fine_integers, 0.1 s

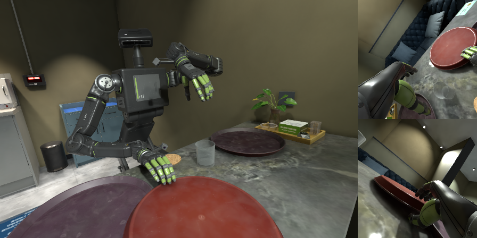R 563 -211 35, 78 -8 -62, 62 -6 78, 50, tips 16 17 124, 21 81 125, 4 82 125, -12 82 122, -27 84 109. L 497 -8 278, 11 13 -99, -98 19 -8, 96, tips 15 10 123, 21 -103 125, 4 -105 125, -12 -104 122, -28 -102 103. Camera 963 -451 363, -77 59 -25, 62 78 -8
56342,-21059,3538,17541,15895,7672,4953,1551,1668,12403,2086,8085,12547,414,8156,12537,-1232,8205,12164,-2726,8384,10897,49705,-778,27838,-18996,22889,465,9600,1498,994,12348,2102,-10253,12530,401,-10456,12526,-1249,-10438,12160,-2818,-10240,10339

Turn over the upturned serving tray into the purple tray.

57433,-21256,3199,17562,15906,7639,5572,1444,1053,12405,2083,8105,12548,413,8164,12534,-1235,8186,12163,-2705,8416,10889,50083,-1314,27565,-17025,23111,699,9487,1504,832,12427,2108,-10268,12490,400,-10346,12528,-1250,-10285,12159,-2856,-10167,10398
